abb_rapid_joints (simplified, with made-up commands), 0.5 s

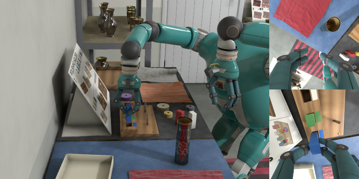R joints 134 34 -95 55 112 -78 -93, 657 -6 95, 11 10 -99, -77 64 -2, 7, tips 0 -12 143, 12 18 147, -12 7 144. L joints 152 84 -103 90 -64 99 -55, 518 320 225, 0 0 -100, 0 -100 0, 31, tips 0 25 145, 12 -24 147, -12 -24 147. Torso joints 345. Base. Camera 1267 964 661, -51 -77 -38, -84 55 1
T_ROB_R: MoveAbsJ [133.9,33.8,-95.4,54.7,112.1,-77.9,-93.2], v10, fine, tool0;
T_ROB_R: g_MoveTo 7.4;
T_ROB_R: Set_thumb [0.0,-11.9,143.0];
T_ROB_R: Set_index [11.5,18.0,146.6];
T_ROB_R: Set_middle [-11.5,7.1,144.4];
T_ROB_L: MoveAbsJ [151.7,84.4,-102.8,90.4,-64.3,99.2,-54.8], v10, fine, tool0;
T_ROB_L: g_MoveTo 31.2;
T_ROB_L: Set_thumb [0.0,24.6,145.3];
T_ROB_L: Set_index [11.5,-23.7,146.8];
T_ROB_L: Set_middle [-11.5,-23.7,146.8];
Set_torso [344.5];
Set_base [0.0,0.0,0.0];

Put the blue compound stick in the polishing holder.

T_ROB_R: MoveAbsJ [133.2,33.3,-96.3,55.7,111.3,-76.2,-91.3], v30, fine, tool0;
T_ROB_R: g_MoveTo 0.0;
T_ROB_R: Set_thumb [0.0,10.1,132.0];
T_ROB_R: Set_index [11.5,-16.0,127.6];
T_ROB_R: Set_middle [-11.5,-1.9,140.9];
T_ROB_L: g_MoveTo 31.6;
T_ROB_L: Set_thumb [0.0,25.2,145.6];
T_ROB_L: Set_index [11.5,-24.1,146.9];
T_ROB_L: Set_middle [-11.5,-24.1,146.9];
Set_base [0.1,0.1,0.0];
